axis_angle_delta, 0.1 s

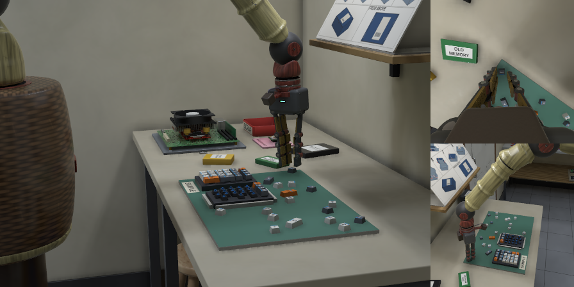R 748 93 47, 4 -1 -100, 57 -82 3, 24. Base. Camera 131 -1502 483, 25 94 -23, 96 -26 -3

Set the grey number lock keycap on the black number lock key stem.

position: 0.3 0.3 -1.1; rotation: -0.04 -0.32 -0.95 0.6
base: 0.0 0.0 0.0
